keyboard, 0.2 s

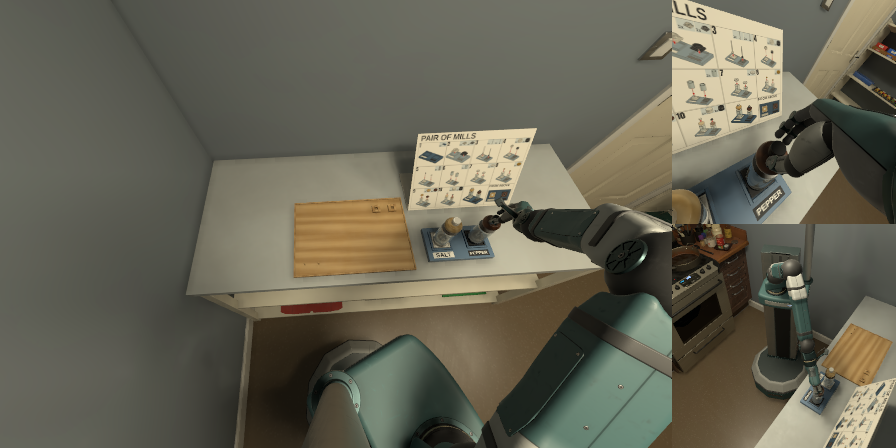R 519 703 396, -17 95 26, 83 0 56, 30, tips 15 24 125, 24 69 125, 6 69 125. Base. Head 62 62. Camera 885, 0 88 47, 100 0 0

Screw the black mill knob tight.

> k2 q3 l1 x1 index -1 -1 0
